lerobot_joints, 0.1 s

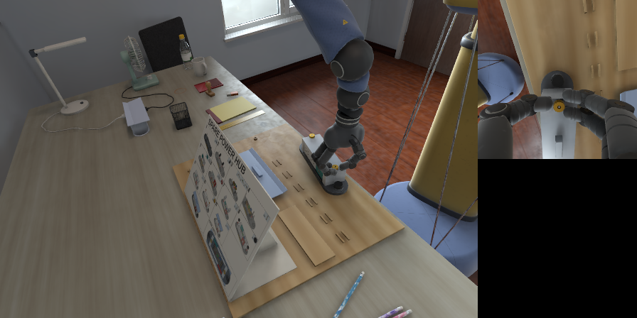R joints 91 27 -134 109 -49 -16 -162, 620 -166 79, 3 -4 -100, 86 -50 5, 16, tips 0 -19 159, 15 17 160, -15 21 160. Torso joints 903. Camera 1191 188 707, -41 -64 -65, -77 62 -13
{"j1.pos": 90.6, "j2.pos": 26.9, "j3.pos": -134.5, "j4.pos": 109.3, "j5.pos": -49.2, "j6.pos": -15.5, "j7.pos": -162.2, "grip.pos": 10, "thumb_x.pos": 0.0, "thumb_y.pos": -19.0, "thumb_z.pos": 158.5, "index_x.pos": 15.2, "index_y.pos": 17.2, "index_z.pos": 160.3, "middle_x.pos": -15.2, "middle_y.pos": 21.1, "middle_z.pos": 160.3, "t1.pos": 903.1}

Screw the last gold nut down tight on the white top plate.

{"j1.pos": 90.5, "j2.pos": 26.9, "j3.pos": -134.5, "j4.pos": 109.3, "j5.pos": -49.2, "j6.pos": -15.6, "j7.pos": -162.1, "grip.pos": 7, "thumb_x.pos": 0.0, "thumb_y.pos": -16.1, "thumb_z.pos": 158.5, "index_x.pos": 15.2, "index_y.pos": 12.1, "index_z.pos": 160.3, "middle_x.pos": -15.2, "middle_y.pos": 21.5, "middle_z.pos": 159.6, "t1.pos": 903.1}
